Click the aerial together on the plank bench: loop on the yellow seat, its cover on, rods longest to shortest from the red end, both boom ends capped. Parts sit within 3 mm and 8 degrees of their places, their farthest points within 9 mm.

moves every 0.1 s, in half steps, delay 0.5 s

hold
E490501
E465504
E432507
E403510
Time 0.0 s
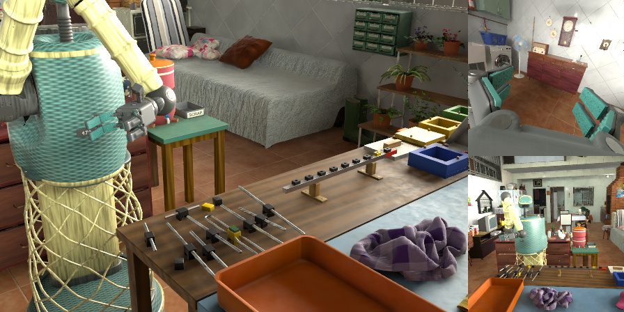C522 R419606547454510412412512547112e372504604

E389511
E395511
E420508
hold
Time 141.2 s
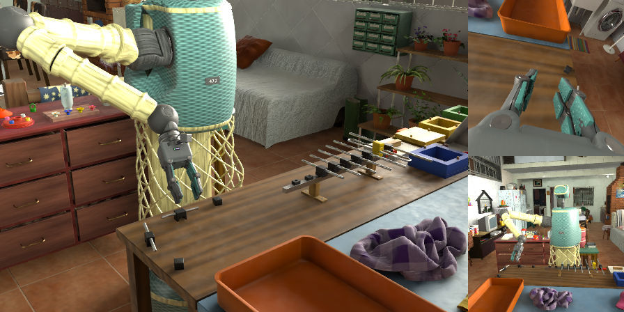C522 R461651553533566432410501457042e338554615

R481520489499502502500
R493516497
R498510499
R500504500
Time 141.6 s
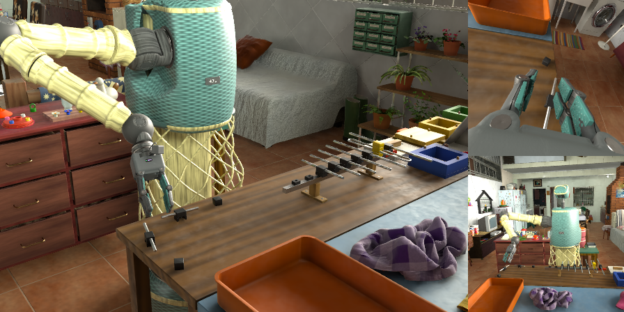C522 R447655545530566431408501460042e330559620

hold
R502500501
hold
hold
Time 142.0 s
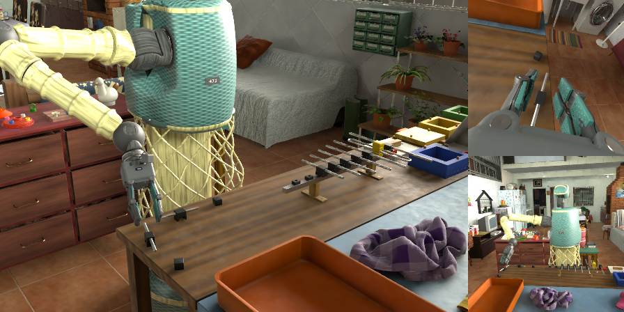C522 R442659542529566431408500461042e328562621

hold
hold
R502502501
R503506499
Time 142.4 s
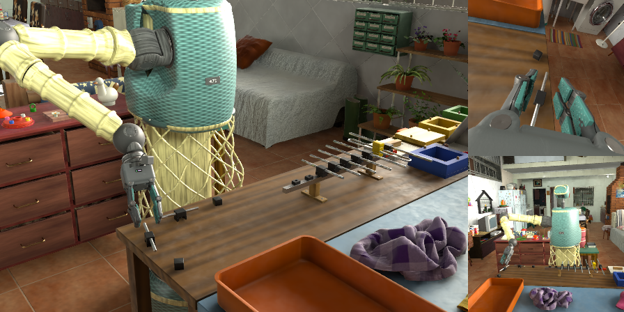C522 R442660542529566431408500461042e328562621

R504514495
R505522494500502500500
R504528495
R505526498
R503522499
R500518500
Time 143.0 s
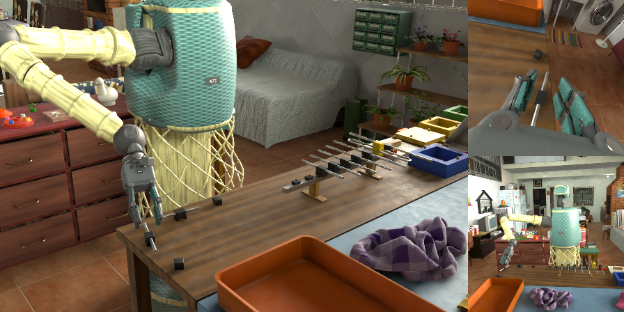C522 R442662541529566431408500462042e329562620

R499512502
R501506503
hold
hold
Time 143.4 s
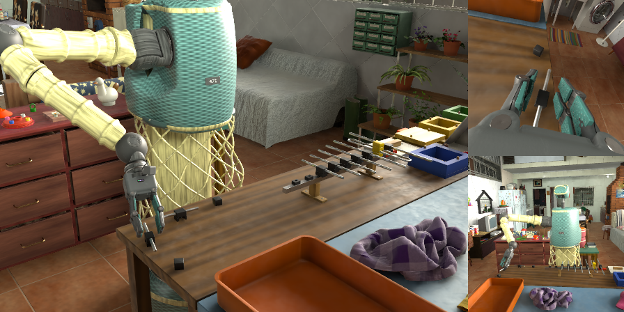C522 R443668540528566430407500462042e332564617

hold
R500498500500500500467
hold
hold
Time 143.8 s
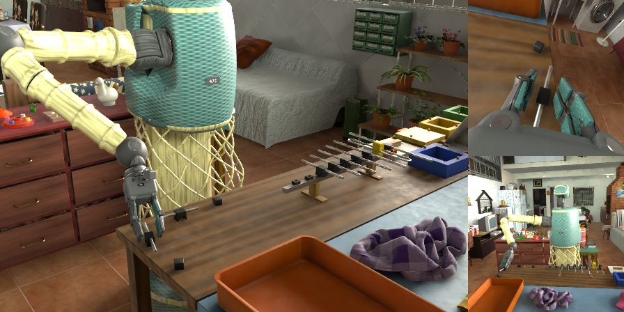C522 R443669540528566430407500462042e333565616

hold
hold
hold
hold
hold
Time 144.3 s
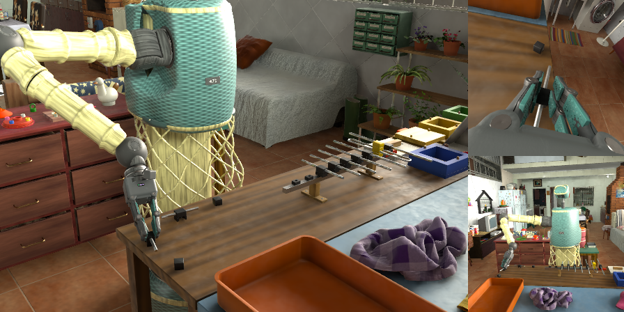C522 R443669540528566430407500462021e333564616

hold
R502496501
R502490501
R501484503
R505476504
R510468507
R521464512
R535462520500498500500
R552464530500496500500
R567468536500494500500
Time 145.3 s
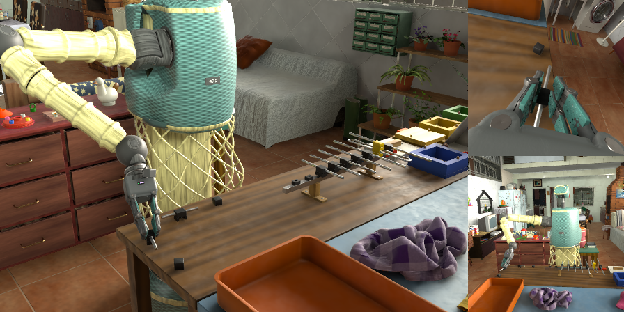C522 R443667540528566431407500462021e332563617

R581472545500494500500
R587476550500494500500
R591478551500494500500
R591478551500492500500
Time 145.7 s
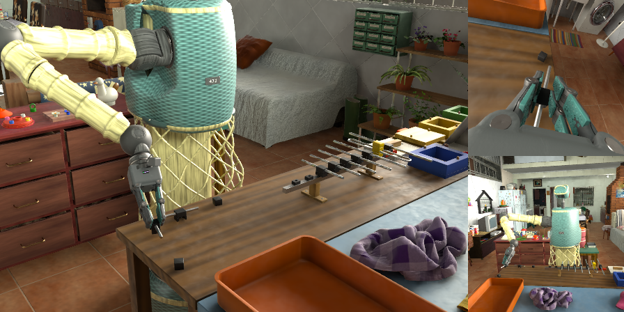C522 R447660543529566431408500462021e333560617

R592480554500492500500
R593480552500494500500e586468468
R593482552500494500500e592468471
R593484552500492500500
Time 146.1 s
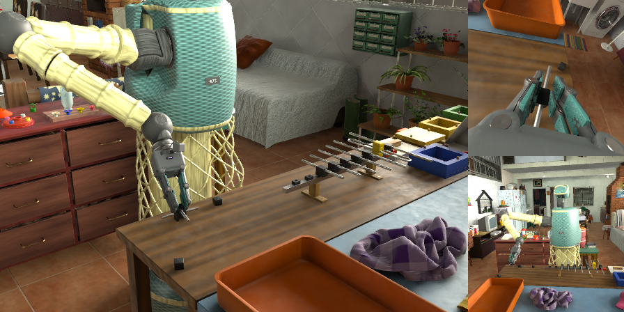C522 R464654552532566432409500458021e344554611

R593484552501492498500
R590484553501494498500
R590484553500494500500
R593484552500492500500
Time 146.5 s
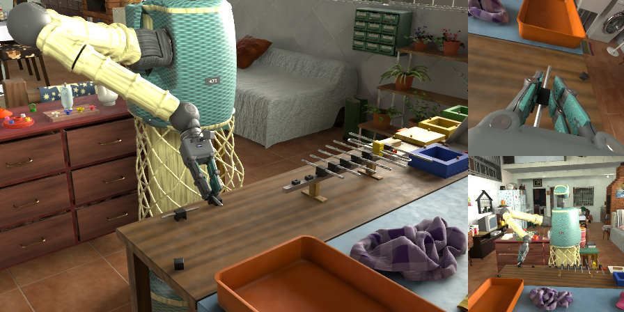C522 R486649565535566434412500453021e367545601

R593486552500492500500
R592488554500494500500
R592490554500494500500
R593490552501492498500
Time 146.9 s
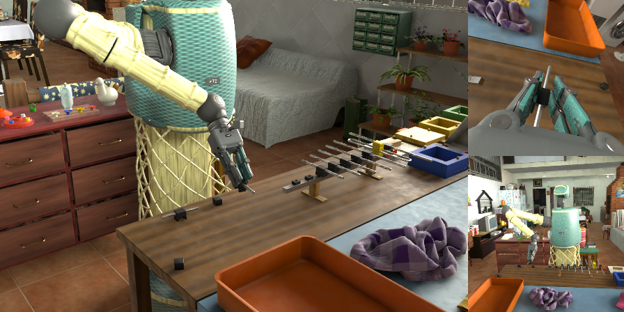C522 R507646577539566436414500449021e388541597

R587494550501492498500e593490507
R582498547500494500500e591494508
R572502541498494499500e578504506
R557508534
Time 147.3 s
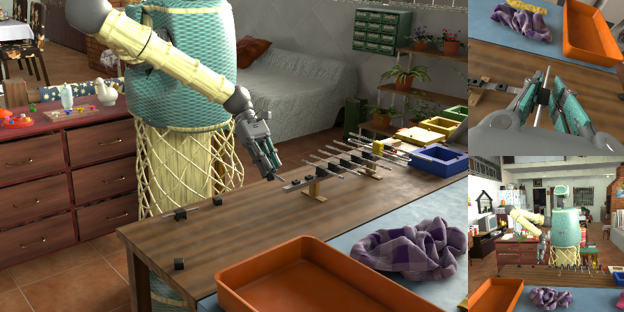C522 R524643587541566437416500445021e405538595

R538512523501496498500
R522514514
R512512508
R505510502
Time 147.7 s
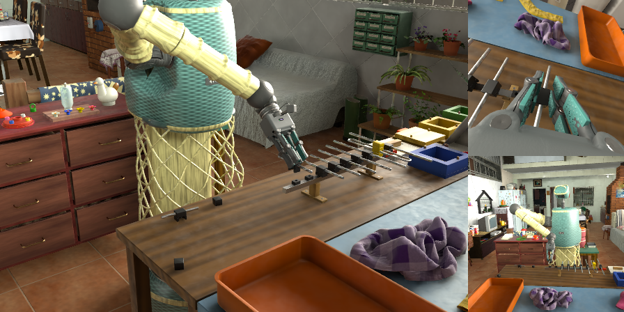C522 R546642600544566440419500441021e430537597

R502508501
hold
hold
hold
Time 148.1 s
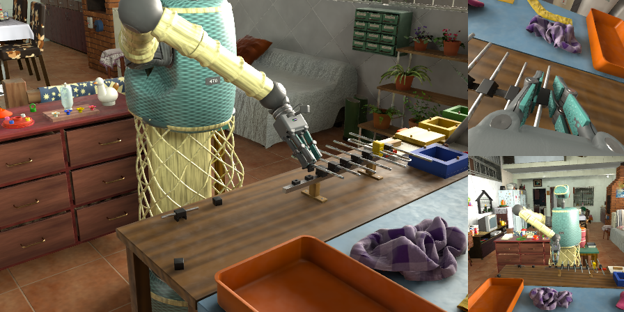C522 R554645604546566441421501439021e437539597

hold
hold
hold
R500500500499500502500
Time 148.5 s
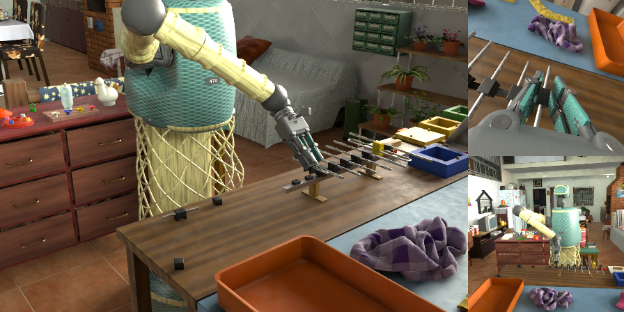C522 R554646604546566441421501439021e437540597

hold
R499502502
R499504502
R500510500
R500514500
R500516500
R500516500
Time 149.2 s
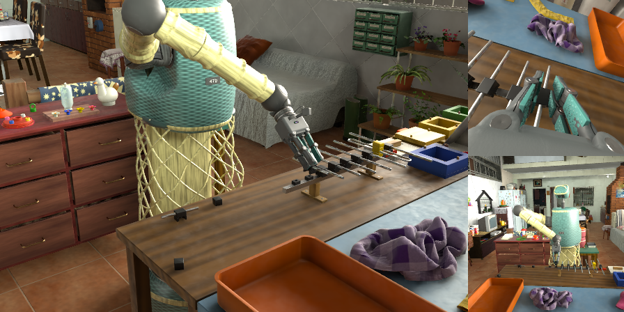C522 R554647604546566441421500439021e438540597

R500514500
R502514501
R500516500
R500512500
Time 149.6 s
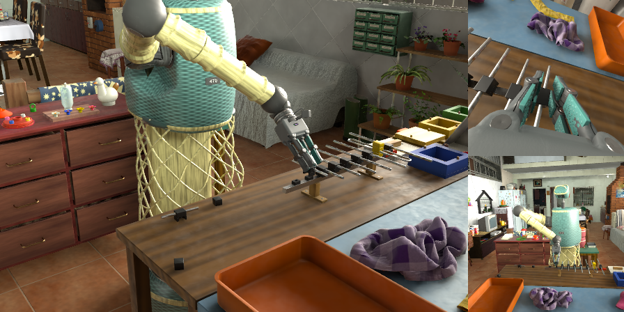C522 R554649604546566441421500439021e438541596

R500508500
R500508500
hold
hold
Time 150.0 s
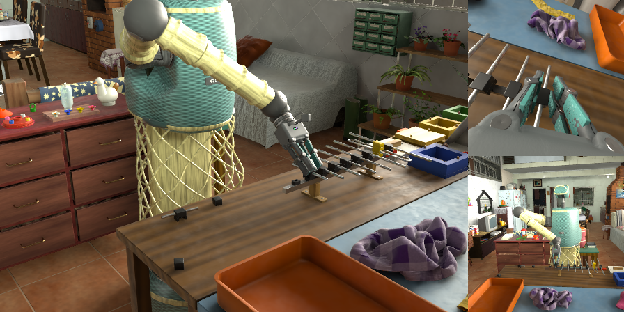C522 R554652604546566441421500439021e439544596

R500506500
R500502500
R500498500
R499496502
hold
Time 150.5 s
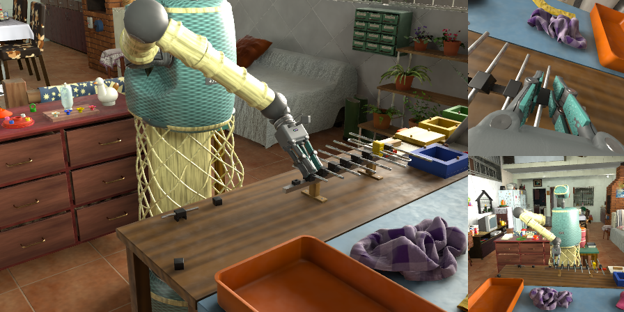C522 R554653604546566441421501439021e439545595

hold
R499498502500500500500
hold
hold
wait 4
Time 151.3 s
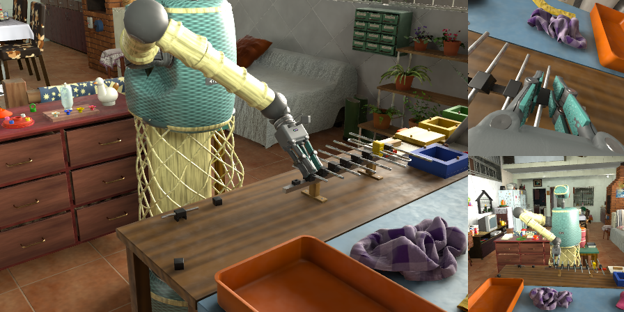C522 R554653604546566441421501439021e439545595

hold
R500498500500500500521
hold
R499496502499500502500
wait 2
R500502500
hold
R500500500
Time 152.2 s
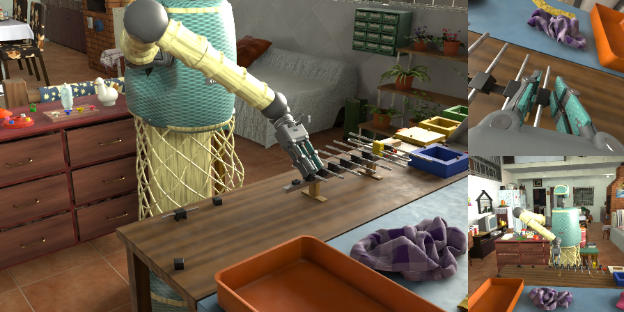C522 R554652604546566441421501439037e439545595

R500496500
R499490502
R497484503
R492478503500504500500
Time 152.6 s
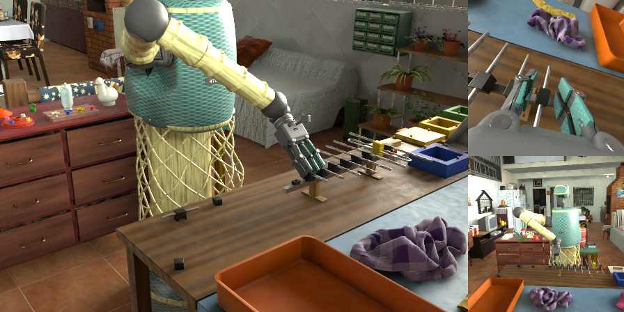C522 R554652604546566441421500439042e439544596

R484474502500506500500
R475474498500512500500
R464476493501518498500
R453484488503524499500
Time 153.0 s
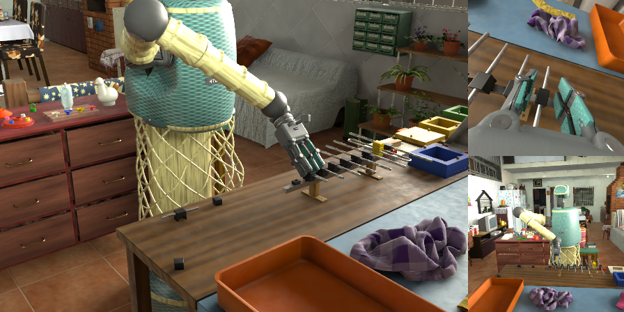C522 R554651605546566441421500439042e438543596

R445490482502528501500
R437494479502532501500
R433498479503536499500
R431500478503538499500
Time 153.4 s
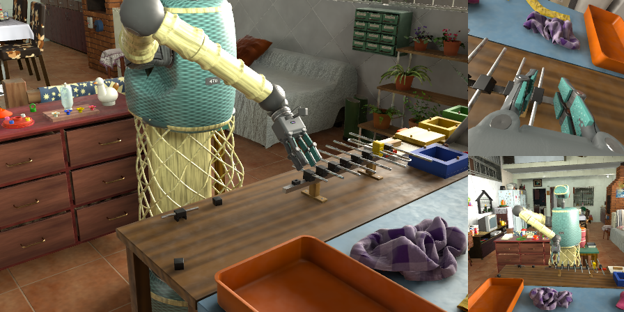C522 R549646604542566438417500445042e435539597

R430502475502538501500
R430504475502538501500
R431506478503536499500
R431506478504536500500
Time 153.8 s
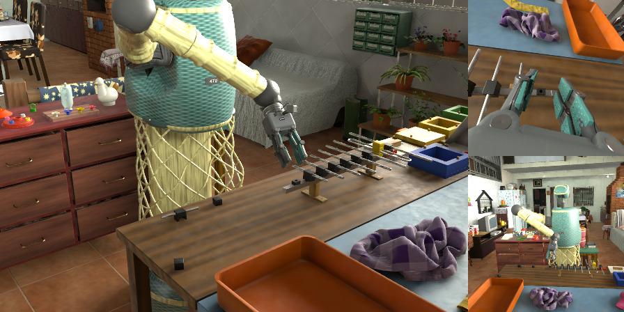C522 R538644601530567432408502461042e430539596

R429506477504538502500
R429508477502538501500
R431508478502536501500
R431508478502536501500
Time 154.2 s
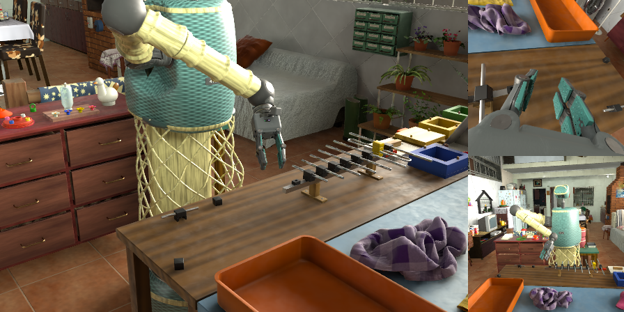C522 R521644595508569428400503492042e422540595

R431508478502538501500
R431508478502538501500
R431510478503536499500
R431510478504536500500
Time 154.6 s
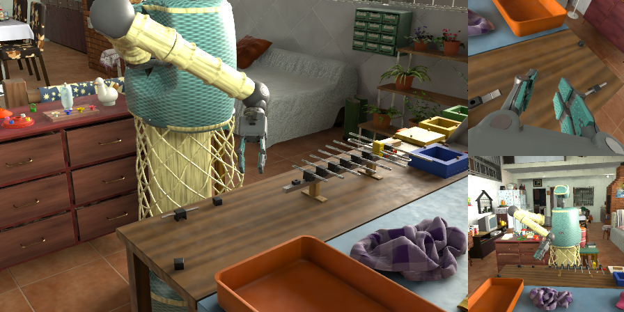C522 R507646591491570430401503516042e417542594

R431510478504536502500
R433512479502536501500
R435514480502536501500
R435516480503536499500
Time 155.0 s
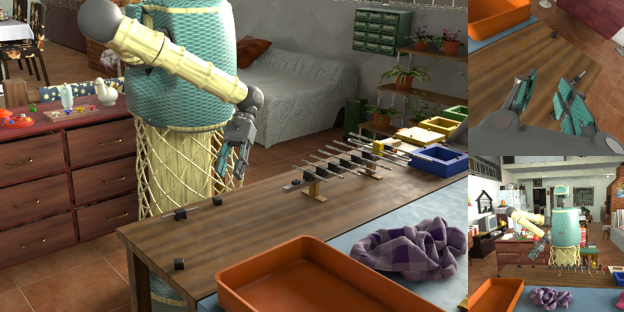C522 R490648585470572437411503546042e406545593

R438518481503532499500
R447520485502526501500
R460520487502522501500
R473520492502516501500
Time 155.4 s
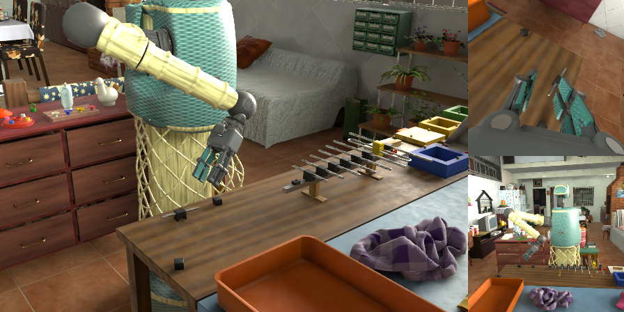C522 R476650580456573448425502566042e398548593

R483520495500510500500
R492518499
R497512501500502500500
R500506500
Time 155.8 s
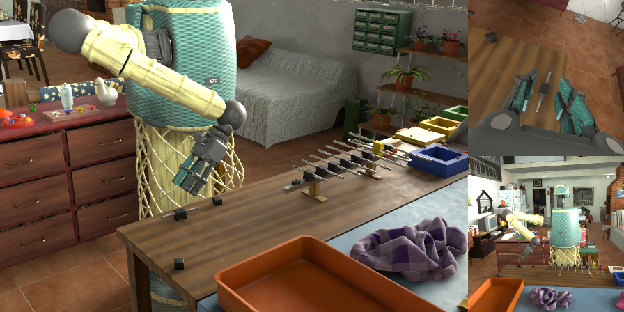C522 R463654576445574461443501582042e390552593

hold
R502500501
hold
hold
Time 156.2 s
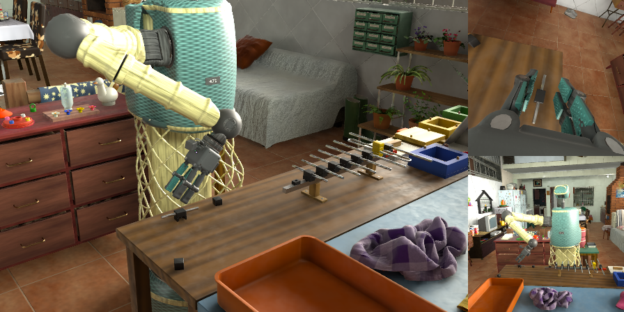C522 R458659575442575467450500587042e388555593

hold
hold
R500502500
R500506500500498500500
R499516497500496500500
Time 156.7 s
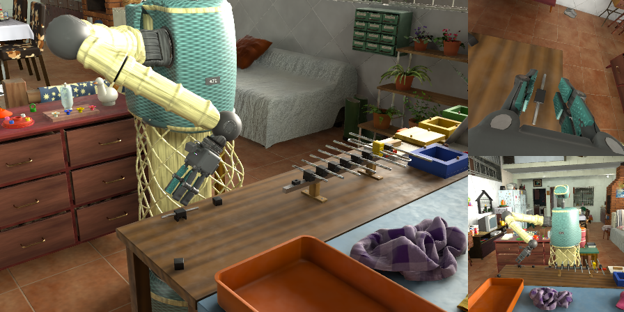C522 R458660575442575467451500587042e388555592

R499524497500494500500
R499528497
R498526499500498500500
R500522500
R500518500
R500514500
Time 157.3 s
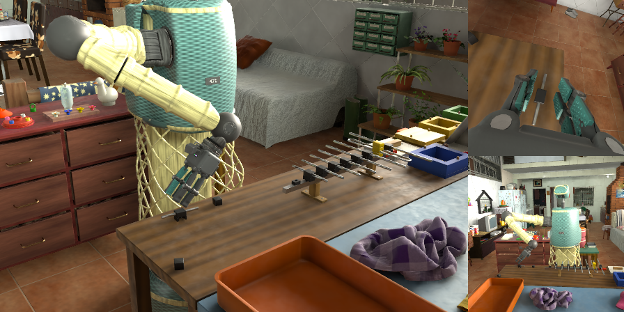C522 R458662574443575466449500586042e388556592

hold
hold
hold
R500500500500500500467
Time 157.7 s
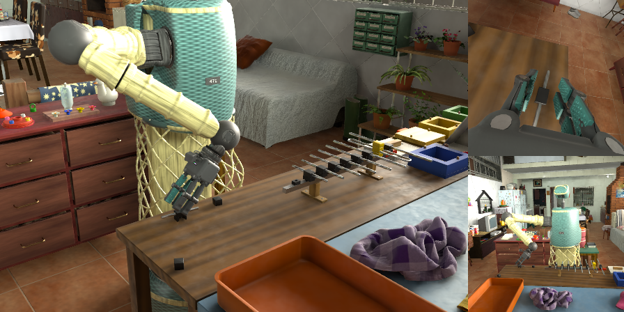C522 R458668574443575465447500585042e390559591

hold
hold
hold
R501500503
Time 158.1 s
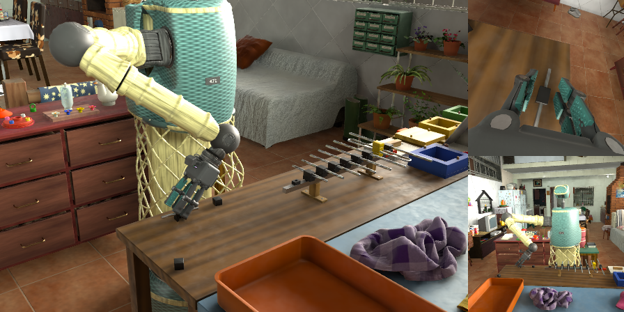C522 R458669574443575465448500585042e390559591

hold
hold
hold
R500498500
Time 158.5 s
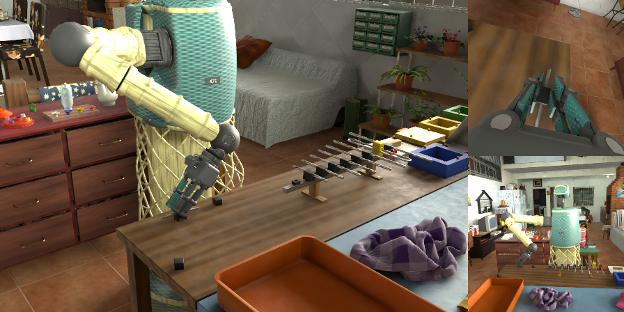C522 R458669574443575465448500585021e390559591

R500496500
R500490500
R502484501
R504474502499498502500
R507468503499496502500
R517464505500490500500e494486504
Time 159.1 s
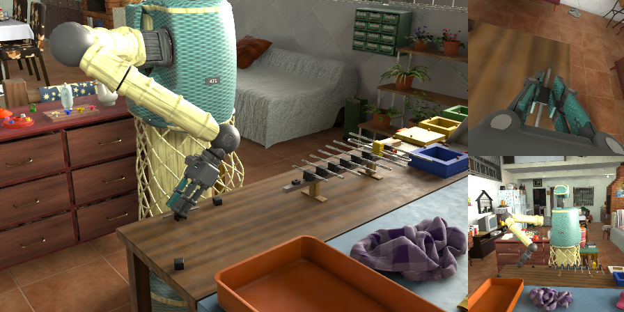C522 R458669574443575465448500585021e390559591

R527464508500486500500e501484503
R537466510500480500500
R548470510500474500500
R555474514500468500500
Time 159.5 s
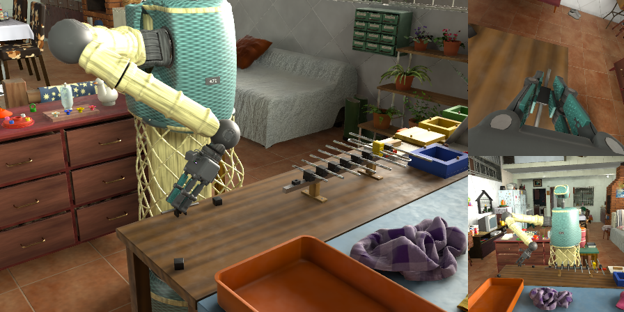C522 R458665574443574464447500585021e389557592

R561478516500466500500
R563478515500466500500
R565480516500464500500
R565482516500464500500
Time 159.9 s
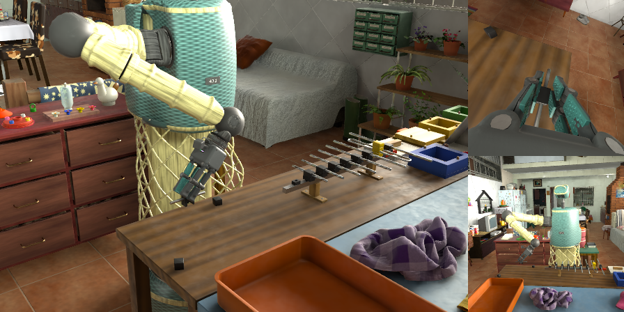C522 R466657576450575456434500575021e392552592

R564484518500464500500
R563484517501464498500
R563484515499464497500
R563486515498464499500
